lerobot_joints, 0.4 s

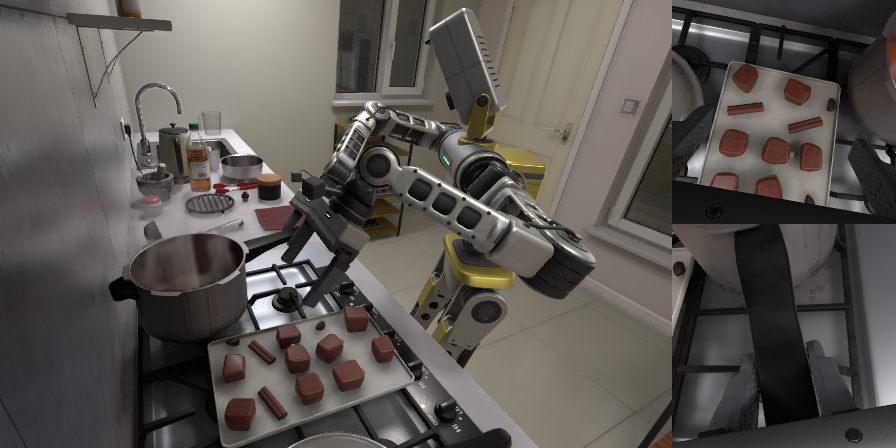R joints 107 -13 -115 72 -105 38 60, 515 223 144, 52 47 -71, 67 -74 1, 36. L joints 123 92 -101 106 -108 84 39, 432 526 253, 52 27 -81, 46 -89 0, 110. Torso joints 459. Base. Camera 354 988 582, 5 -89 -45, -99 -8 6
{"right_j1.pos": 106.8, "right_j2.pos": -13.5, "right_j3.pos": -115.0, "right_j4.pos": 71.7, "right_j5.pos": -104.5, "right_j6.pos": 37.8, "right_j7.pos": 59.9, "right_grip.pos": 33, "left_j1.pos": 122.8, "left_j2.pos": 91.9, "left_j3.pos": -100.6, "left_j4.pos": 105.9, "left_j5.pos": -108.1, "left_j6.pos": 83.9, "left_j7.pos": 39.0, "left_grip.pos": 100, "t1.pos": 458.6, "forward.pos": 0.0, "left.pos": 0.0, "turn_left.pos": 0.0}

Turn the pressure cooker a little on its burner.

{"right_j1.pos": 106.3, "right_j2.pos": -17.4, "right_j3.pos": -113.3, "right_j4.pos": 70.7, "right_j5.pos": -108.7, "right_j6.pos": 43.8, "right_j7.pos": 69.0, "right_grip.pos": 0, "left_j1.pos": 122.7, "left_j2.pos": 92.0, "left_j3.pos": -100.7, "left_j4.pos": 106.1, "left_j5.pos": -108.2, "left_j6.pos": 83.8, "left_j7.pos": 39.1, "left_grip.pos": 100, "t1.pos": 459.9, "forward.pos": 0.0, "left.pos": 0.0, "turn_left.pos": 0.0}
